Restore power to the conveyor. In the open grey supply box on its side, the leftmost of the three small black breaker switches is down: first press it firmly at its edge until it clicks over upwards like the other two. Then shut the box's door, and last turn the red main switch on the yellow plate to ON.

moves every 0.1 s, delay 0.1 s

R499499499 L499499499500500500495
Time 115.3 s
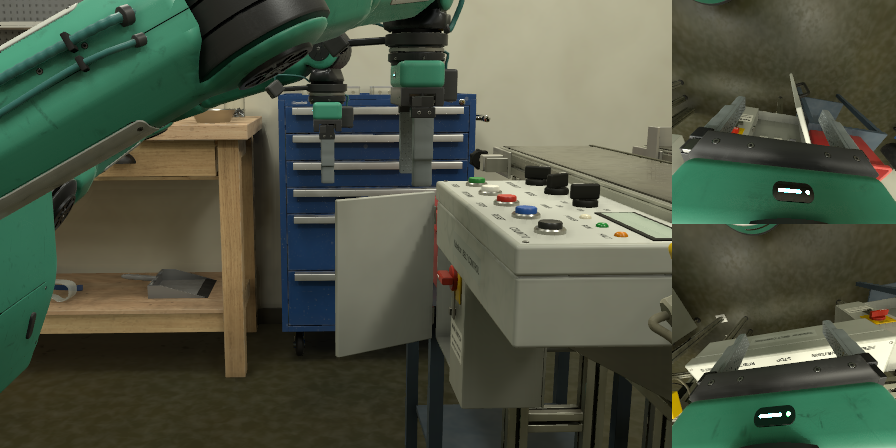C511 R521523458500600500498500600110e482483375 L496537564500600499497501600110e409507588

L498499498500499499500
L497501496499497497488
L495503493498494493500e492517505
L493506490497490490486e486528508
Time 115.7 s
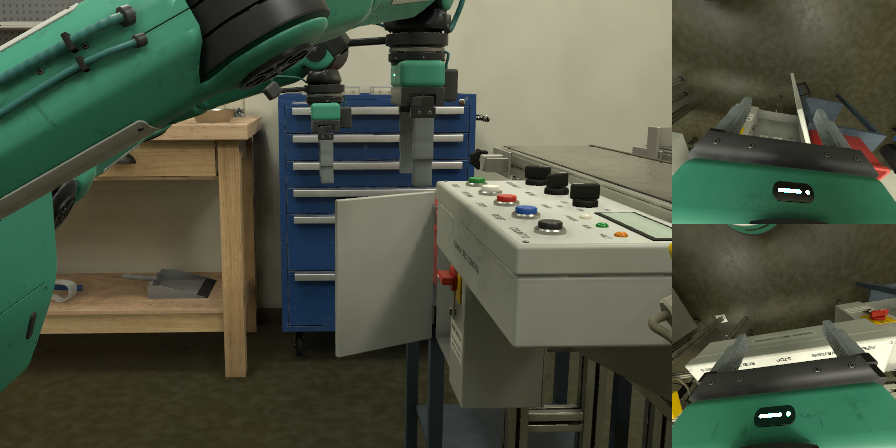C511 R521523458500600500498500600110e482483375 L495538563503600498494502600093e408508588

L492509488496488488500
L493511487495487486486
L496511486495486486500
L498512486495486486485
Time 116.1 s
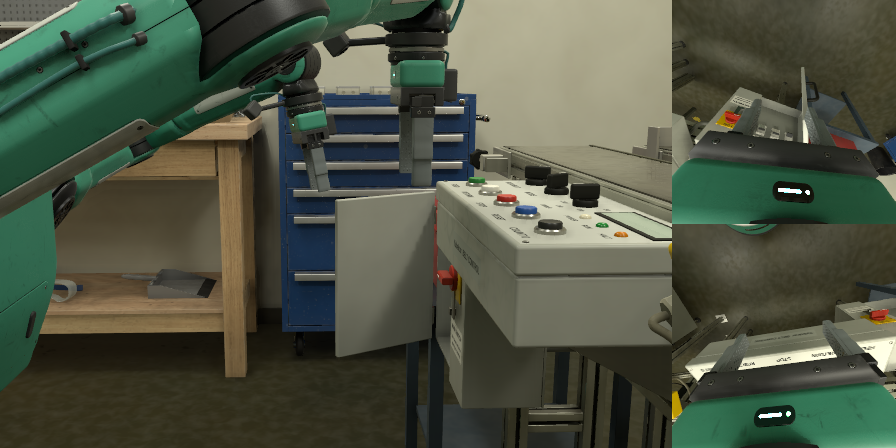C511 R521523458500600500498500600110e482483375 L493542558521598494478511597065e400520592

L502514487495487486500
L504515488495487486484
L507515489495486486500
L509514490495486486484
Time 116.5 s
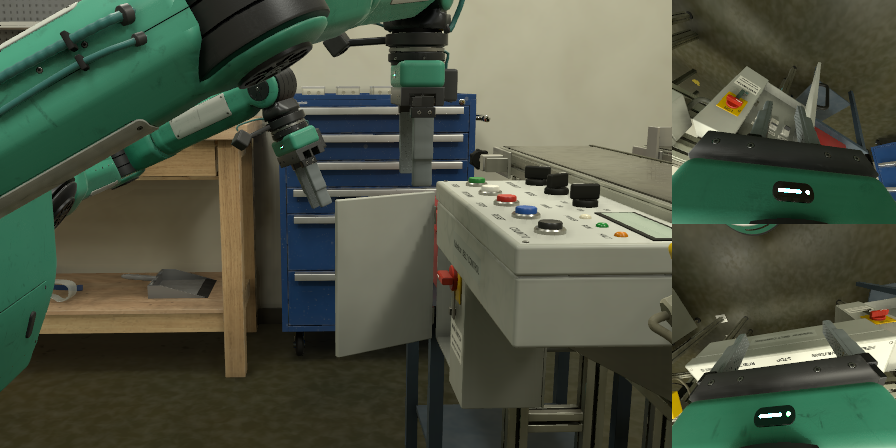C511 R521523458500600500498500600110e482483375 L494549553541591494463523590034e393531593

L511514491495487486500
L513515493495487486490
L514515495495486486500
L515514496496486486495
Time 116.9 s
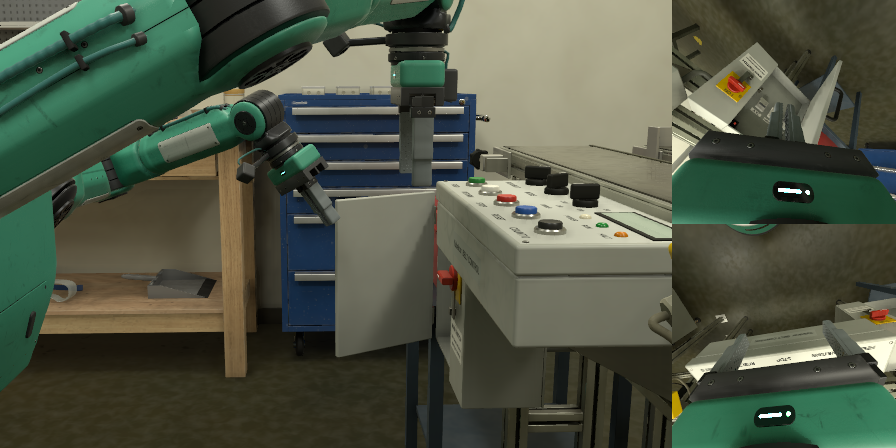C511 R521523458500600500498500600110e482483375 L499555551559581498451538579005e388537592

L516514497496487486500
L518514499495487485500
L518515500495486485500e502493501
L519515502496486486500e508488501
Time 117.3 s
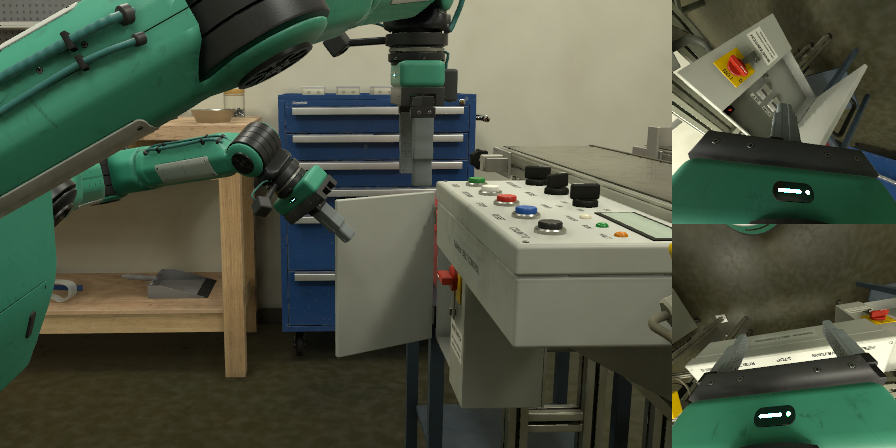C511 R521523458500600500498500600110e482483375 L507562550573568506446553565000e386539592

L520515503496486486500e513488501
L521513504495486485500e518488501
L520515506495486486500
L521516508496487486500
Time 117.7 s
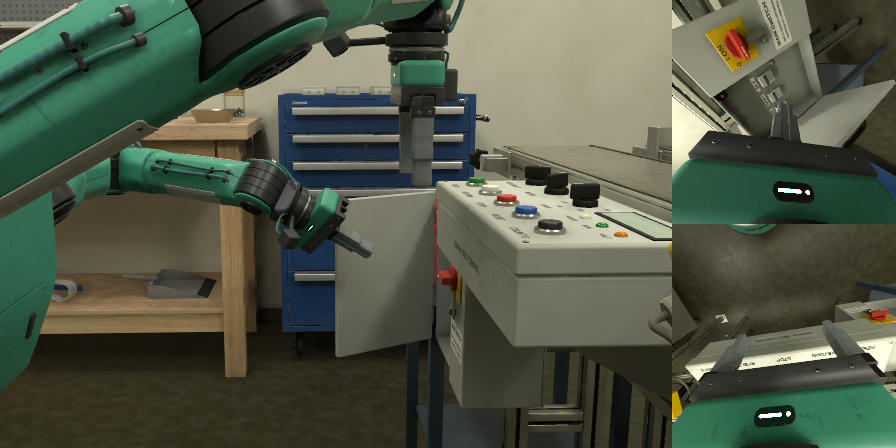C511 R521523458500600500498500600110e482483375 L515569552583553518446568550000e391534592

Re501502502 L522516510496486486500e532491498
L523516511495486485500e536496498
L524518513494486485500e539501496
Re501502502 L525517515495486485500e539505494
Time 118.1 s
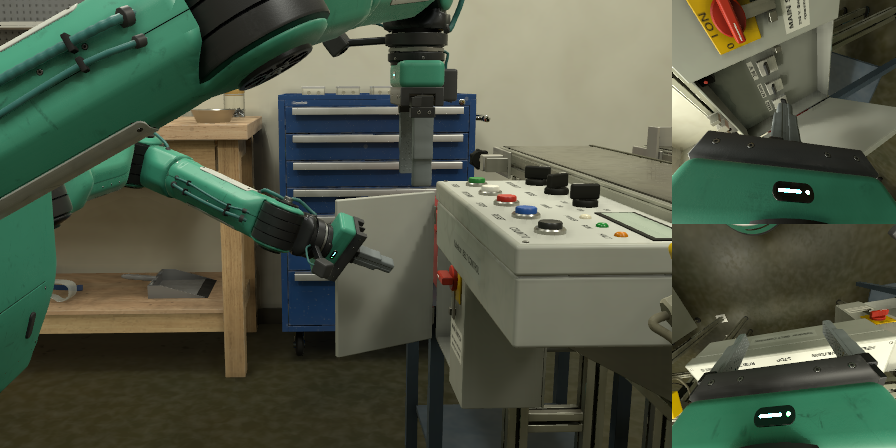C511 R521523458500600500498500600110e482483375 L525577556587538532452580535000e403530592

Re501502502 L521513514496488488500e531510494
L514510511498492491500e519514495
L510506509499494494500e510518497
L508505508499495495500e506523497
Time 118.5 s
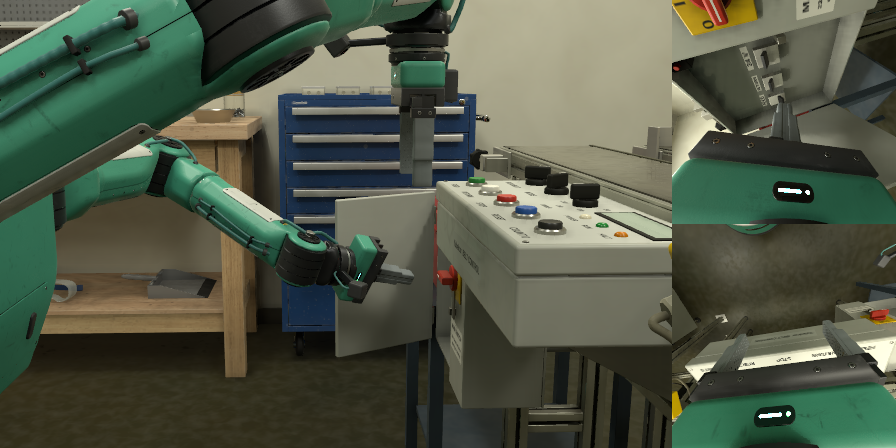C511 R521523458500600500498500600110e482483375 L533583562586527543460589524000e415534590

L509505507498495495500e504527497
L508506509498495495500e502530496
L510508512498494494500e503535494
L513509515498494493500e503539492
